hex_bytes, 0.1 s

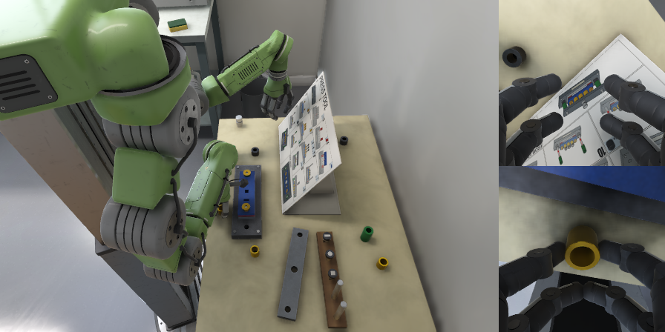R -154 896 564, -17 99 -4, 24 0 -97, 21, tips 18 -18 146, 18 19 146, -18 7 142, -18 -5 141. L 59 778 894, 0 100 0, 74 0 67, 33, tips 19 25 147, 18 -24 146, -18 -24 147, -18 24 146. Base. Camera 927, -4 77 64, 100 5 0

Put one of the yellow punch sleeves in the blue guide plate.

7ED7FE769800800800F518008207F88007DF7FA8007EC80080081A7FE800800800800800800BD2800800800800800800800800800800800800800800800
